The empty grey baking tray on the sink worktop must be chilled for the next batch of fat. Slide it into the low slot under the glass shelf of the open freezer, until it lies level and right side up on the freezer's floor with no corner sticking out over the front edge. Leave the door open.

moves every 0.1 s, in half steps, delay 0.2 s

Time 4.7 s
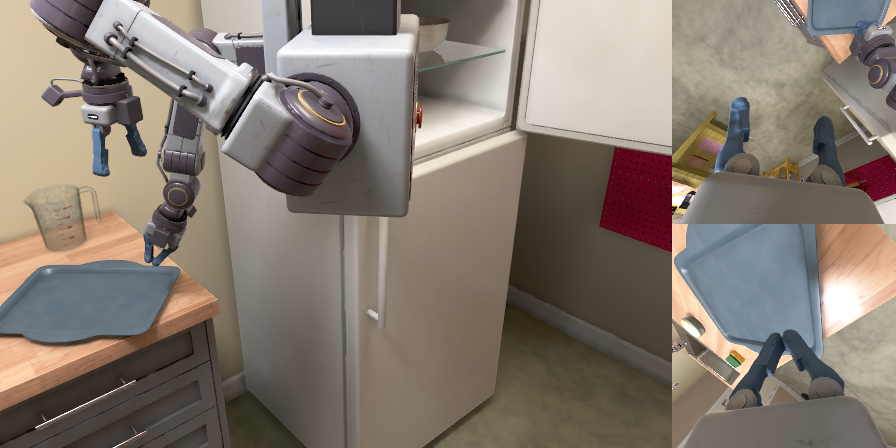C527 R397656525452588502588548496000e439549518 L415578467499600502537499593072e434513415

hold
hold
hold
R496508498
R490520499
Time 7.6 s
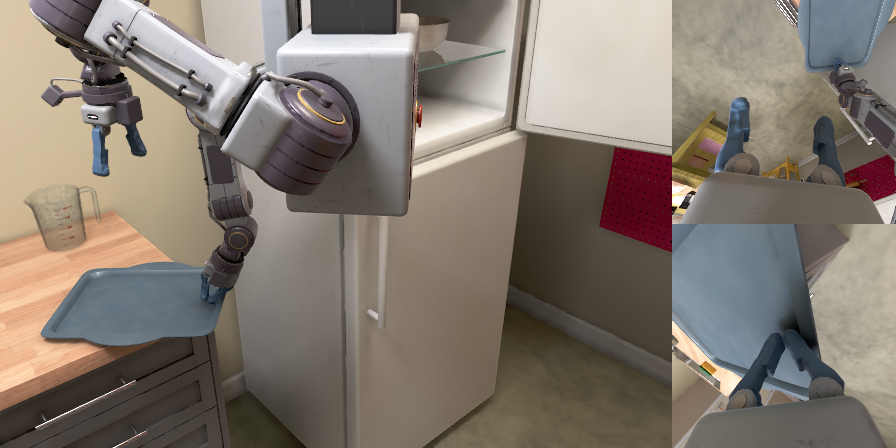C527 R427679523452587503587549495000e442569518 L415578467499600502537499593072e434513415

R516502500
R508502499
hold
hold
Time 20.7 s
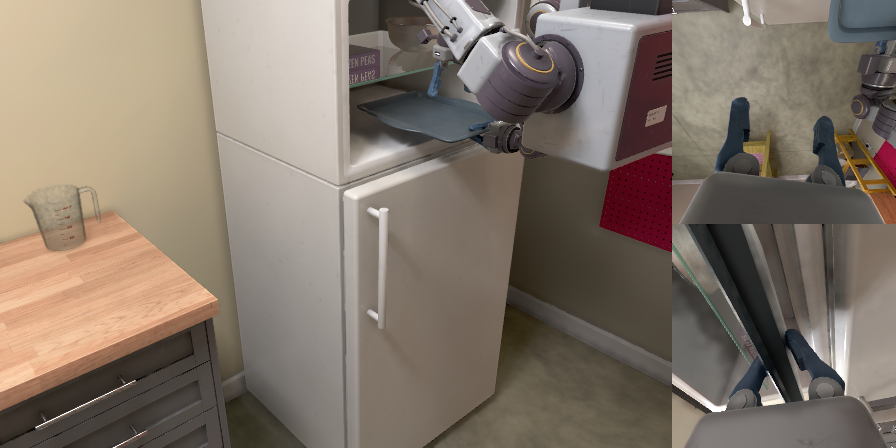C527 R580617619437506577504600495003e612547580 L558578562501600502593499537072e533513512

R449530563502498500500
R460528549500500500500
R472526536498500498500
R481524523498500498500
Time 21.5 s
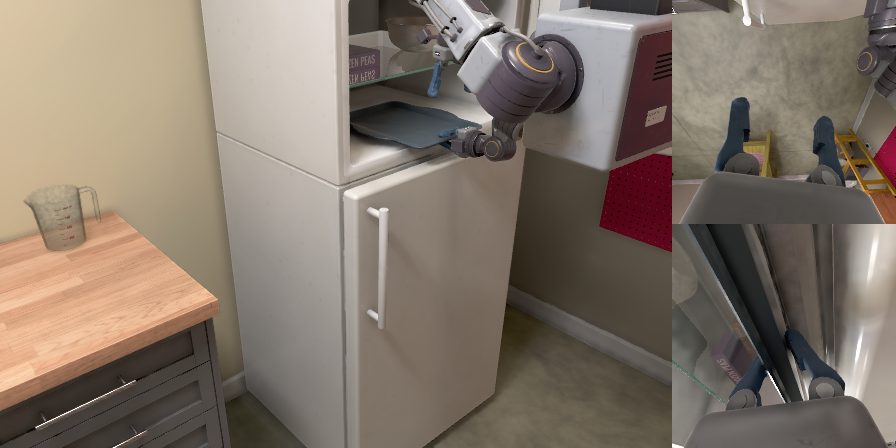C527 R566627636436511576507599492003e615559582 L558578562501600502593499537072e533513512

hold
hold
R500500498500500500500
hold
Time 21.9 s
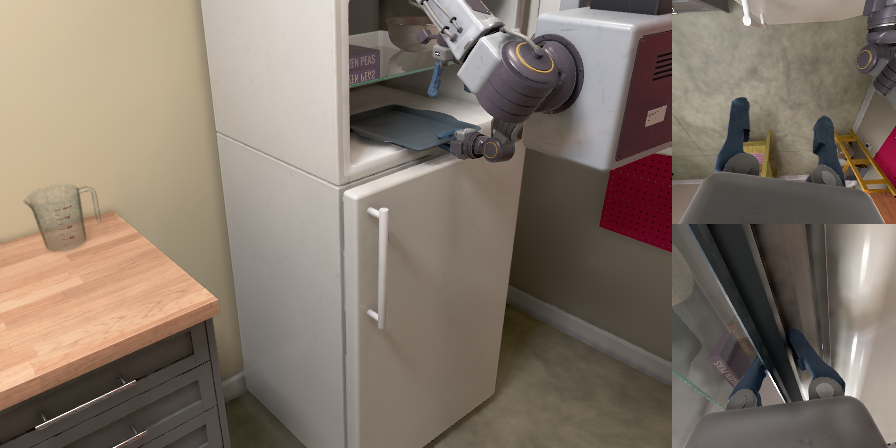C527 R566628636436511576507599491013e615559582 L558578562501600502593499537072e533513512

hold
R500500500
hold
hold
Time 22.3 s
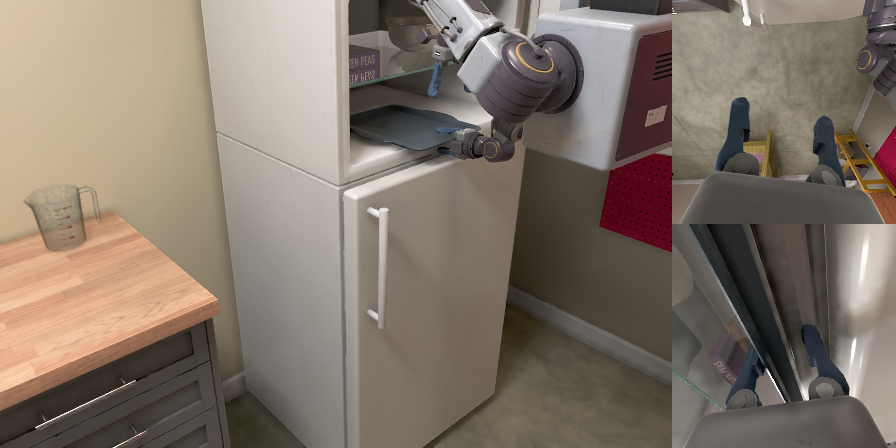C527 R566628636436511576507599491038e615559582 L558578562501600502593499537072e533513512

hold
R503498496
R509496491
R519494477
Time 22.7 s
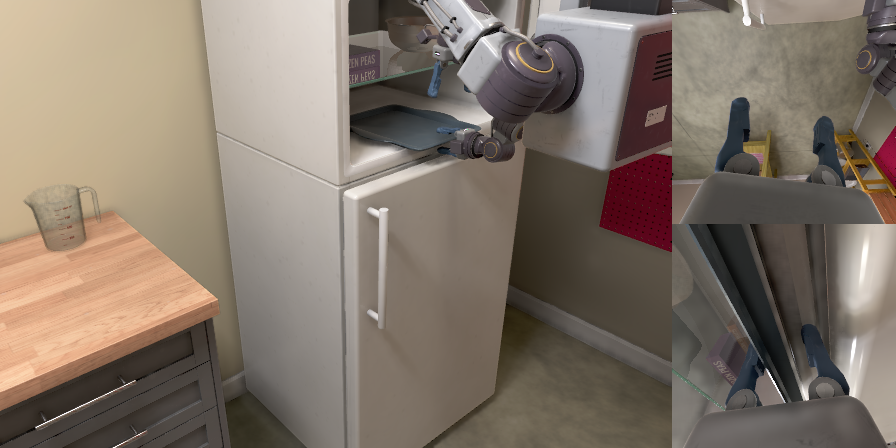C527 R566628636436511576507599491038e615559582 L558578562501600502593499537072e533513512

R530492464
R540490451
R546488446
R540480451498500498500
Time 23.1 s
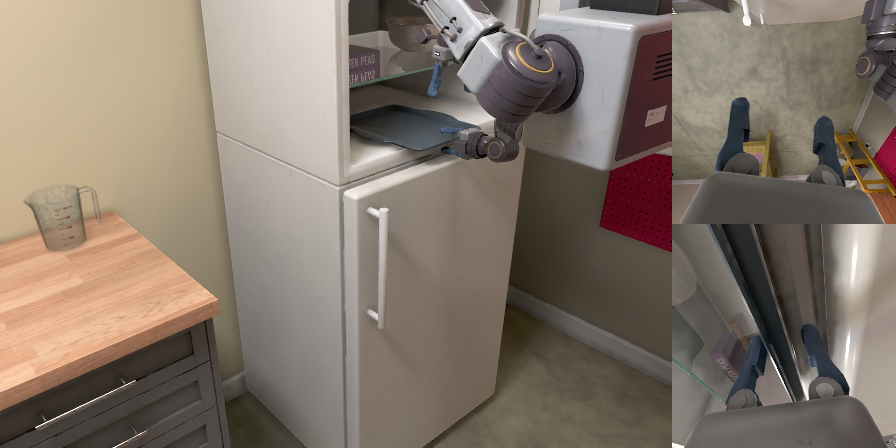C527 R570627632436511576507599491038e615555582 L558578562501600502593499537072e533513512

R530470464496500497500
R510464487493500495500
R493464509493500495500
R476472531
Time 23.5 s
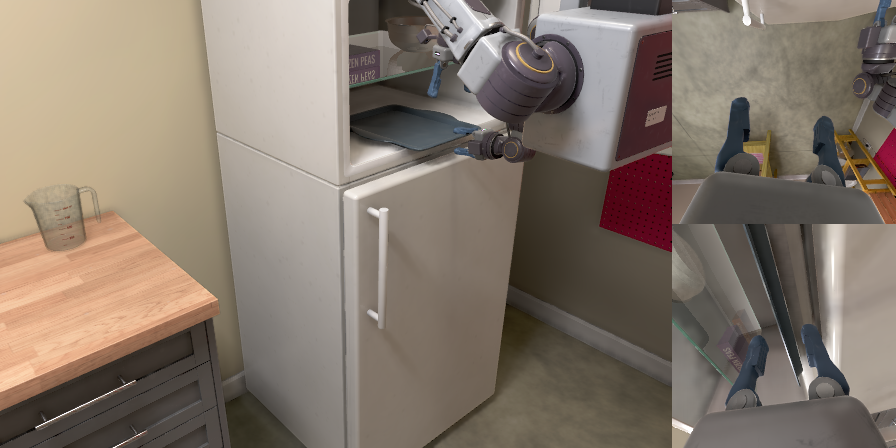C527 R576623624437514576509599490038e614548581 L558578562501600502593499537072e533513512

R463482545496500497500
R456494552498500498500e504504503
R450496556
R451500558
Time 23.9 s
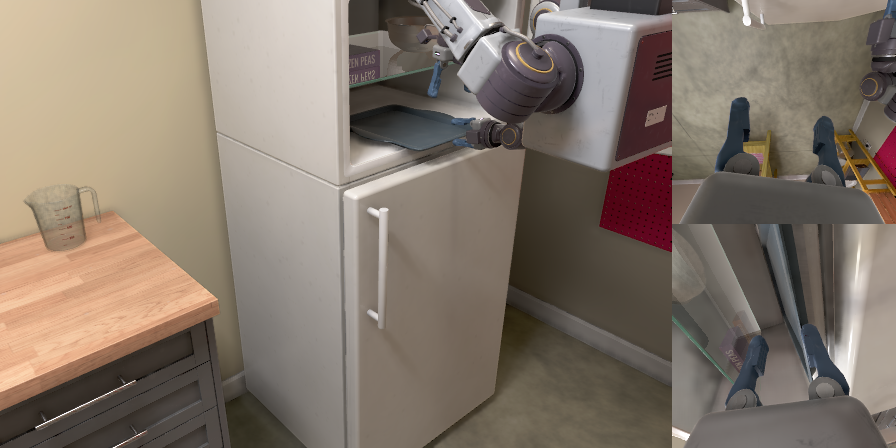C527 R573619628437517576511599487038e615544582 L558578562501600502593499537072e533513512

R451500558
R451500558
R453500558
R454500554
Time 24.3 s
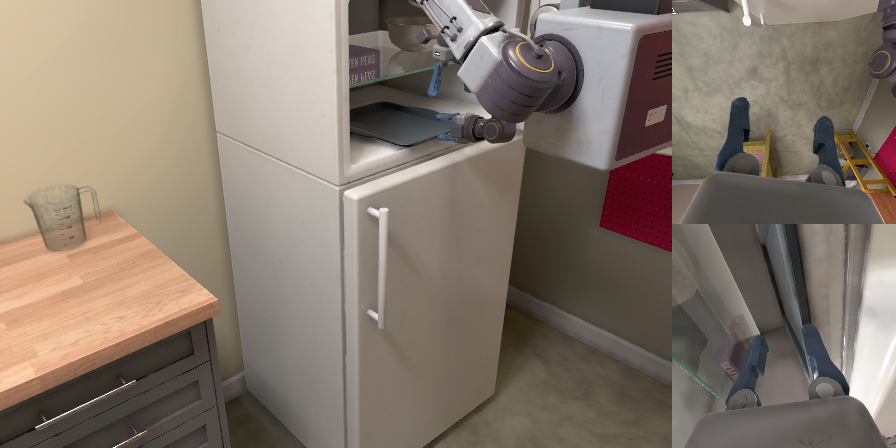C527 R564619639437518576511598486038e615549583 L558578562501600502593499537072e533513512

R461500547
R470500534
R479500523
R487500512
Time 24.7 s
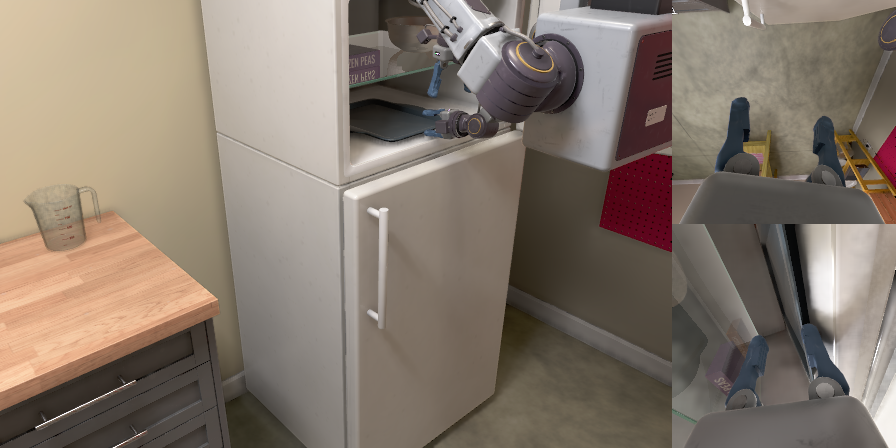C527 R557619648437518576511598486038e615556582 L558578562501600502593499537072e533513512

hold
hold
hold
R505496493
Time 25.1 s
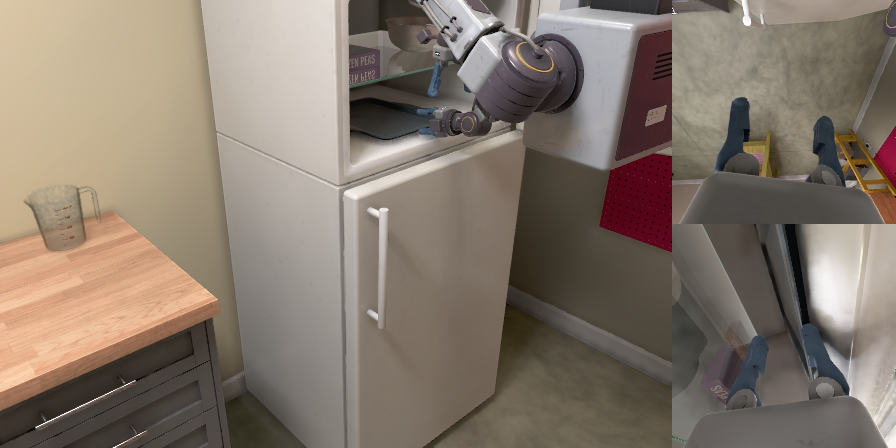C527 R554619650437518576511598486038e615558582 L558578562501600502593499537072e533513512

R514492484
R530486466498500498500
R544480448496500497534
R558474430493500493500
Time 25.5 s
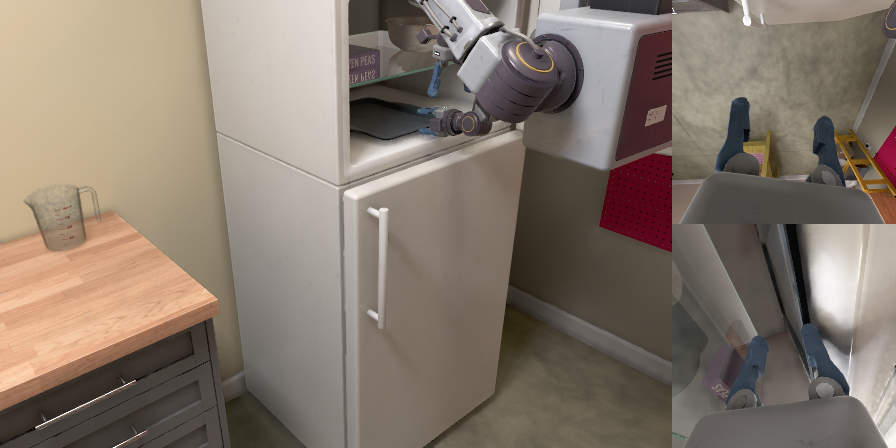C527 R556618648437518576511598486038e616554583 L558578562501600502593499537072e533513512

R569470419491500491500e505398495
R578470410489500491500
R579472408489500489500
R576474412489500489500
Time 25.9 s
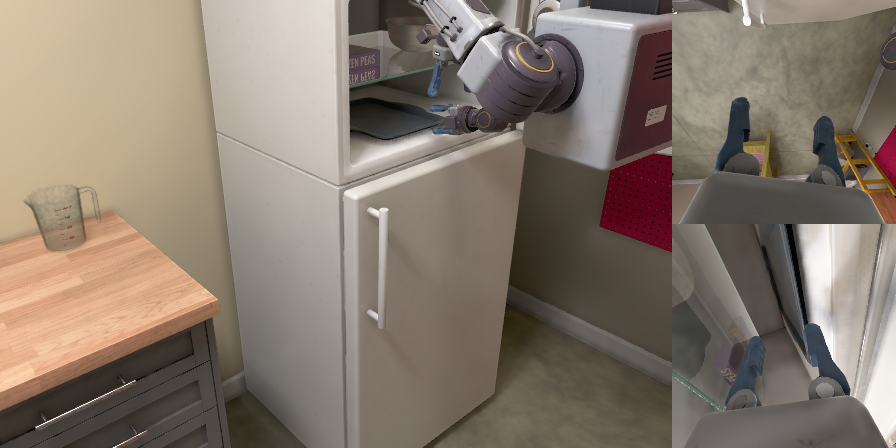C527 R565614636438523575515597482052e617538583 L558578562501600502593499537072e533513512

R567478421489500491500
R551484441491500493500
R535490459
R520494479
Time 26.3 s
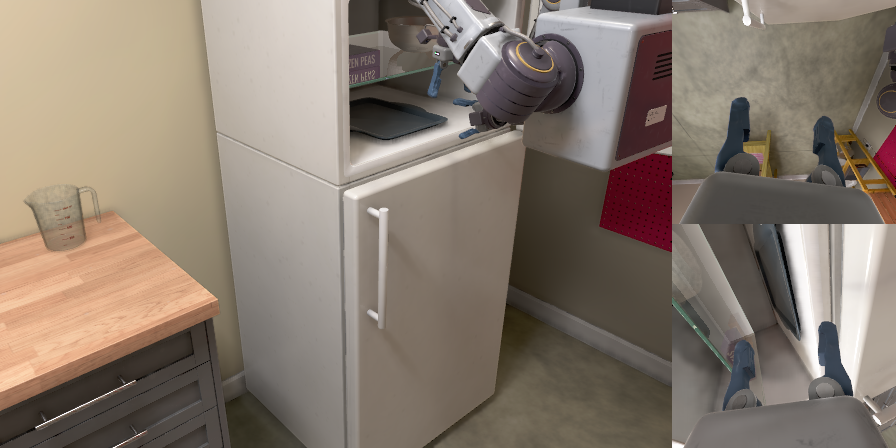C527 R578610622439532573520595476072e619526580 L558578562501600502593499537072e533513512

R509498491
hold
hold
hold
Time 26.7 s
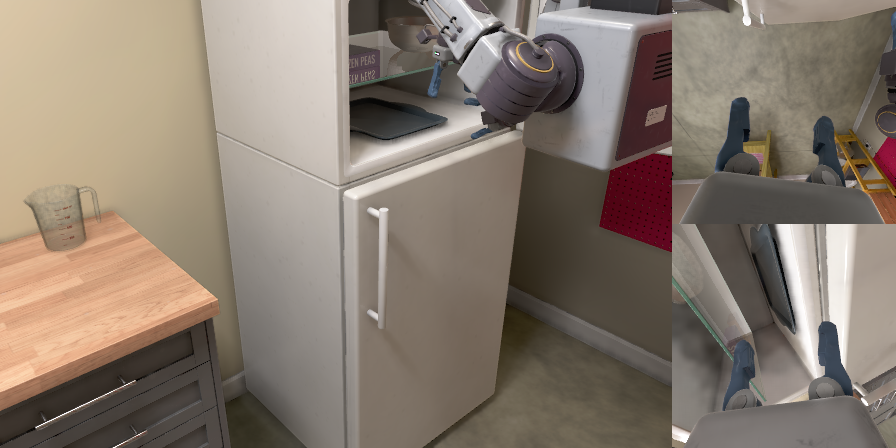C527 R581608618440534572521594474072e619525579 L558578562501600502593499537072e533513512

hold
hold
hold
hold
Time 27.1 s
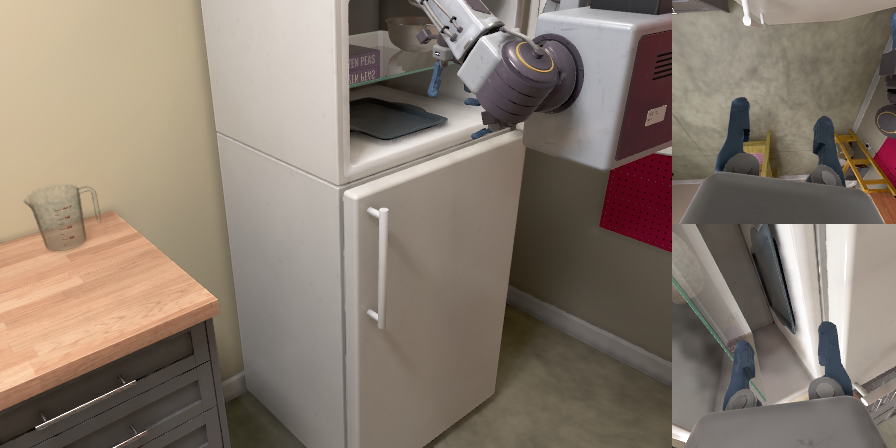C527 R581609618440534572521594474072e619525579 L558578562501600502593499537072e533513512

hold
hold
hold
hold
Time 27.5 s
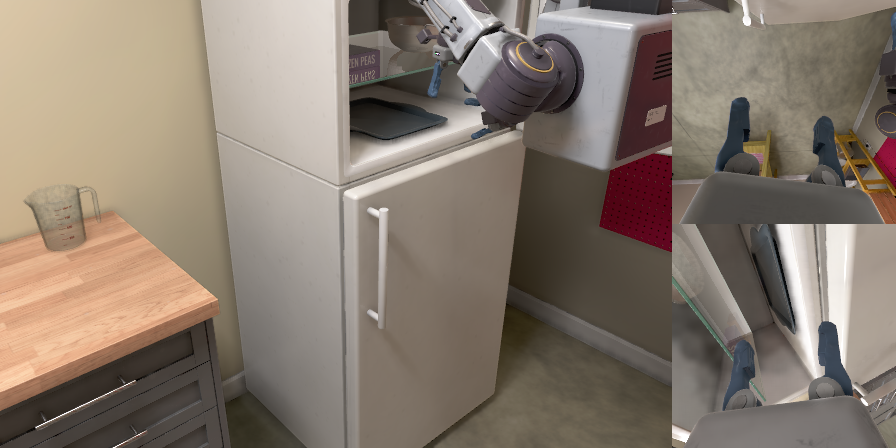C527 R581609618440534572522594474072e619525579 L558578562501600502593499537072e533513512

hold
hold
hold
hold
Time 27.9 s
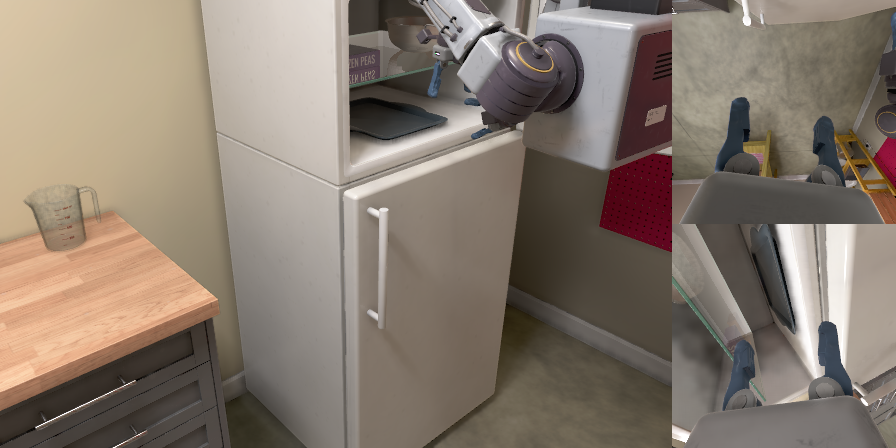C527 R581609618440534572522594474072e619525579 L558578562501600502593499537072e533513512

hold
hold
hold
hold
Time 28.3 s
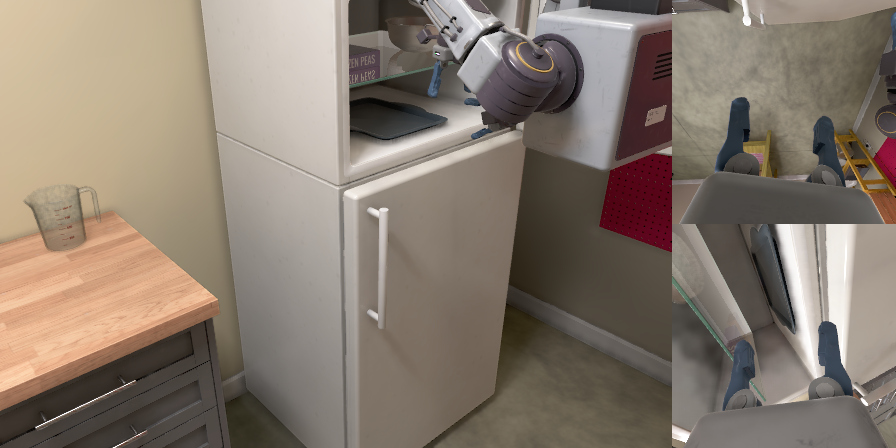C527 R581609618440534572522594474072e619525579 L558578562501600502593499537072e533513512

done
